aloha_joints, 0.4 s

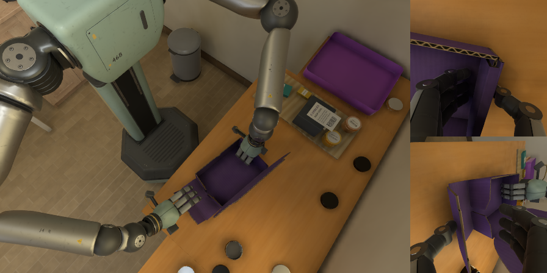R joints 73 67 -102 100 -27 28 47, 512 -200 91, 14 78 -61, 10 60 80, 64, tips 0 -43 145, 23 39 146, 0 39 146, -23 40 146. L joints 89 17 -117 81 -61 3 62, 563 98 21, 2 -1 -100, 5 100 -1, 28, tips 0 24 145, 23 -21 146, 0 -22 147, -23 -22 147. Torso joints 782. Base. Camera 618 -241 957, -24 28 -93, 75 66 0
[1.557, 0.297, -2.046, 1.409, -1.073, 0.046, 1.081, 0.22, 0.000, 0.024, 0.145, 0.023, -0.021, 0.146, 0.000, -0.022, 0.147, -0.023, -0.022, 0.147, 1.280, 1.161, -1.788, 1.745, -0.469, 0.483, 0.819, 0.51, 0.000, -0.043, 0.145, 0.023, 0.039, 0.146, 0.000, 0.039, 0.146, -0.023, 0.040, 0.146, 0.782, 0.000, 0.000, 0.000]

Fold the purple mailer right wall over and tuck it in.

[1.535, 0.283, -2.062, 1.398, -1.057, 0.013, 1.088, 0.24, 0.000, 0.024, 0.145, 0.023, -0.041, 0.150, 0.000, -0.024, 0.148, -0.023, -0.022, 0.147, 1.333, 1.106, -1.733, 1.833, -0.511, 0.391, 0.942, 0.50, 0.000, -0.041, 0.145, 0.023, 0.039, 0.146, 0.000, 0.040, 0.146, -0.023, 0.040, 0.146, 0.782, 0.000, 0.000, 0.000]
